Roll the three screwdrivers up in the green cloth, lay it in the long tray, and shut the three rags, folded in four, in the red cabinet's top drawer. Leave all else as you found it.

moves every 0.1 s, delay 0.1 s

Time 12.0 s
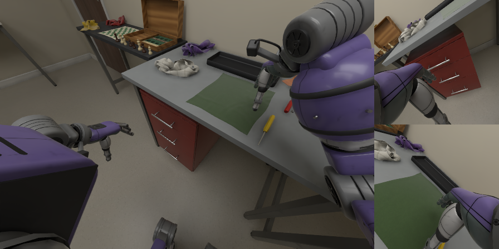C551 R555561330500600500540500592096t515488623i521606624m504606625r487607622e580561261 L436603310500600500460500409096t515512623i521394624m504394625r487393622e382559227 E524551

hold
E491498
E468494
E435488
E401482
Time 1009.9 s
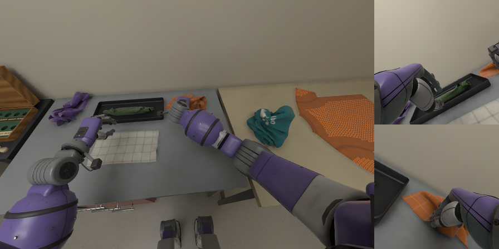C555 R493630366503597526514474596000t516540626i523549625m507552628r490543556e546588281 L423604321509581558506557418016t515469624i524438625m506437625r490460566e423596201 E495555

R500498500 L500498502499500497500t500505500i500495500m500495500
R500494500 L501497504499500493500
R501489500 L502495506498500490500
R501486499 L503495507498500488500
R502483499 L504494508498501487500
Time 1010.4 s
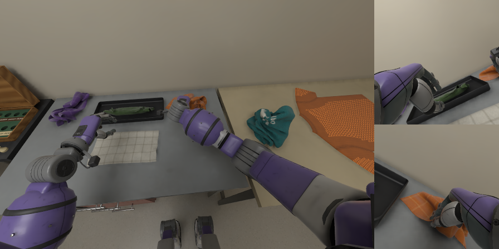C555 R493628366503597526514474596000t516541626i523549625m507552628r490543555e547587281 L424603322516581556511555417025t514473624i524433625m506433625r490460566e422597203 E495555

R502483498 L505494507497501488500
R502482498 L505494507497500487500
R503481497 L506494506498500487500
R504480497500499499500e508496504 L507495506498501486500
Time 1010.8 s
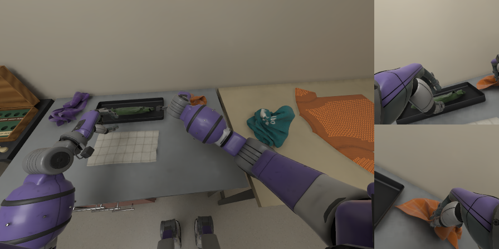C555 R494620365503597526514474596000t516541626i523549625m507552628r490543555e549587282 L427600325532578553521549415026t515474624i524433625m506433625r490460566e421597208 E495555

R505479495501498499500e511496504 L508494506497501485500
R506477493502497500500 L510495506497500484500
R508477490502497500500i495482492 L511495505497500484500
R510473489503497500500 L512495504497501484500
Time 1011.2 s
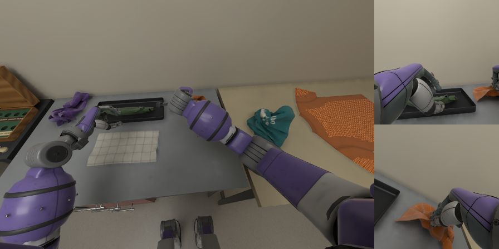C555 R496611362503596528511472595000t517543626i523551626m506549627r490543555e553586282 L431598327549571550530540413026t515474624i524433625m506433625r490460566e422598212 E495555

R510472487503497500500 L513495505497501484500
R510472487503497500500 L514496505497501484500
R509473486502497500500 L515496504497501483500
R508474486502497499500e514495502 L515496503497501484500
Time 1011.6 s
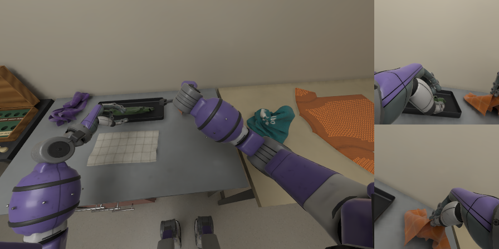C555 R500599358502595533507467594000t517542626i524550626m506549627r490543555e559586282 L437595329565560546537528411026t515474624i524433625m506433625r490460566e424600216 E495555

R507474486503496499500 L515497502497500484500
R506474487503495500500 L516498502497500484500e516506504
R506474486503494500500 L517498502497501484500e517506504
R505474486503494500500 L518498502497501485500
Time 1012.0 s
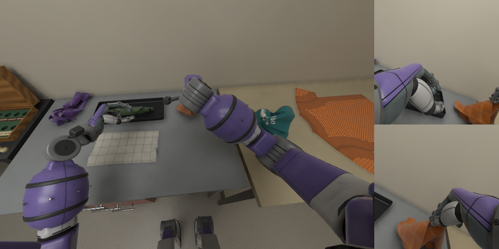C555 R503588352500593536501464593000t517542626i524549625m506549627r490543555e565584282 L444593330578545543541515410026t515474624i524433625m506433625r490460566e429602218 E495555

R505476486502494500500 L517498502497501486500
R504481488502495500500 L514500501498500488500e508502500
R503486491 L511500501499500491500e502501498
R501493495500499500500 L505500500499500495500
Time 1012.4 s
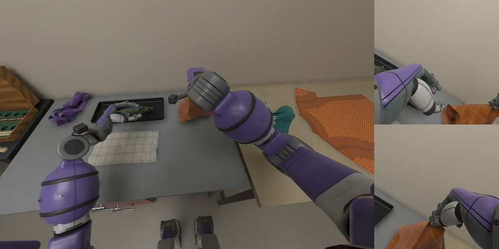C555 R505578346497592540493460591000t517542626i524549625m506549627r490543555e570582282 L451592331586529541542502409026t515474624i524433625m506433625r490460566e434603219 E495555

R499497499500499500500
hold
hold
hold
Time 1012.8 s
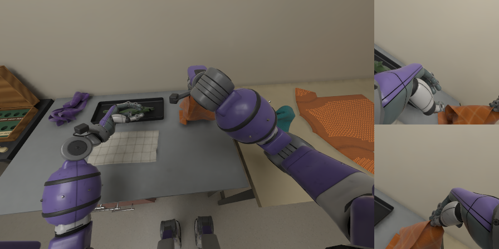C555 R505576345497591540492459591000t517542626i524549625m506549627r490543555e570582283 L453592331588526541542500409026t515474624i524433625m506433625r490460566e434603219 E495555

hold
hold
L500500499
hold
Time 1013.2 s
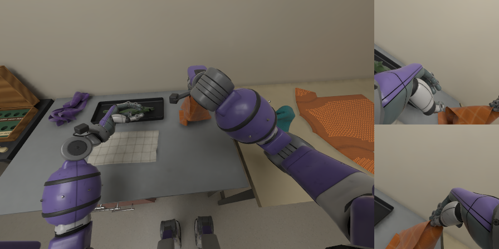C555 R505576345497591540492459591000t517542626i524549625m506549627r490543555e570582283 L453592331588526541542500409026t515474624i524433625m506433625r490460566e434603219 E495555

hold
L499500500
hold
hold
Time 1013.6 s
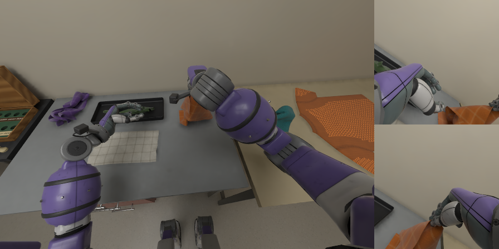C555 R505576345497591540492459591000t517542626i524549625m506549627r490543555e570582283 L453592330588526541542500409026t515474624i524433625m506433625r490460566e434603218 E495555

hold
hold
hold
hold
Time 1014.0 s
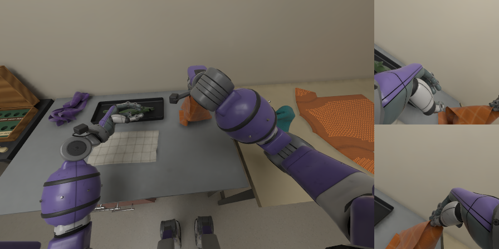C555 R505576345497591540492459591000t517542626i524549625m506549627r490543555e570582283 L453592330588526541542500409026t515474624i524433625m506433625r490460566e434603218 E495555

hold
hold
hold
hold
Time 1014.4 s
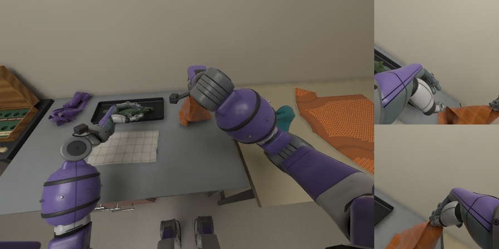C555 R505576345497591540492459591000t517542626i524549625m506549627r490543555e570582283 L453592330588526541542500409026t515474624i524433625m506433625r490460566e434603218 E495555

hold
hold
hold
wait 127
Le494498498
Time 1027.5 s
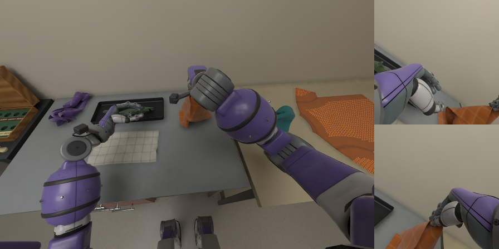C555 R505576345497591540492459591000t517542626i524549625m506549627r490543555e570582283 L453592330588526541542500409026t515474624i524433625m506433625r490460566e434603218 E495555

Le476492494
Le459486492
Le452481493
Le454478496
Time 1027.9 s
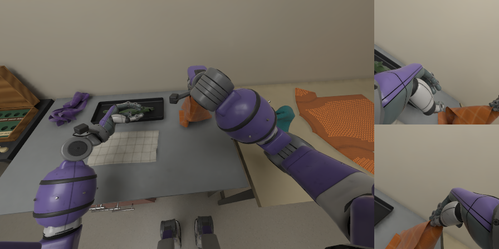C555 R505576345497591540492459591000t517542626i524549625m506549627r490543555e570582283 L453592331588526541542500409026t515474624i524433625m506433625r490460566e425600217 E495555

Le455475499
Le460475502
Le464474505
L500500500e469476506
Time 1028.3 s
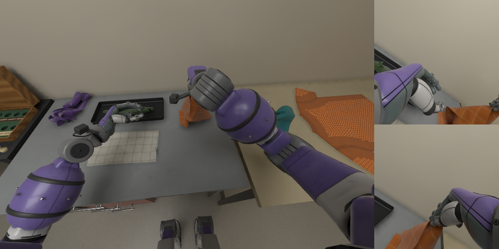C555 R505576345497591540492459591000t517542626i524549625m506549627r490543555e570582283 L453592330588526541542500409026t515474624i524433625m506433625r490460566e406590216 E495555

Le474477507
Le479480507
Le483483507
Le487486506
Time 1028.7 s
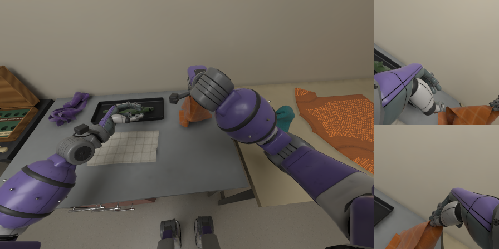C555 R505576345497591541492459591000t517542626i524549625m506549627r490543555e570582283 L453592331588526541542500409026t515474624i524433625m506433625r490460566e395581219 E495555

Le489487506
Le491489505
Le492491505
hold
